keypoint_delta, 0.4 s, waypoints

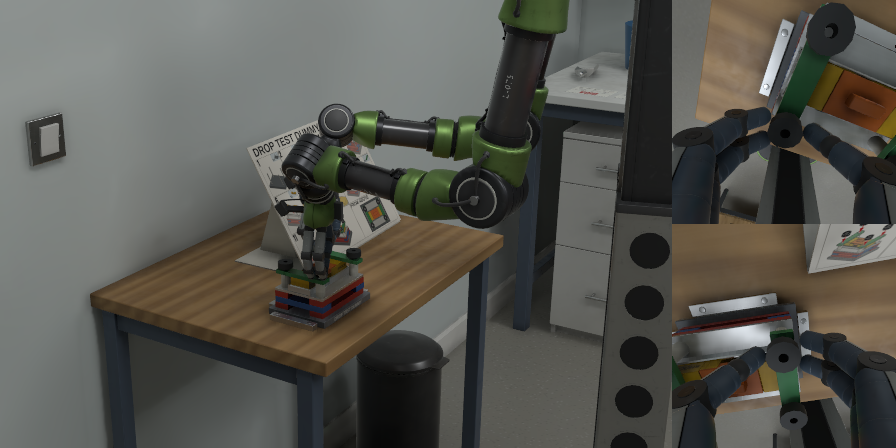R -34 737 1956, 3 100 5, 57 -5 82, 29, tips 0 -25 145, 12 22 146, -12 20 145. L -31 736 1811, -1 100 -5, 29 5 96, 28, tips 0 26 144, 12 -20 146, -12 -18 146. Base. Camera 848, 0 34 94, 100 0 0

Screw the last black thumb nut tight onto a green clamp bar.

R505499500534499495448501498t500503501i500497500m500499501 L495498499467500493547502517t500497502i500502501m500500501 B500500500
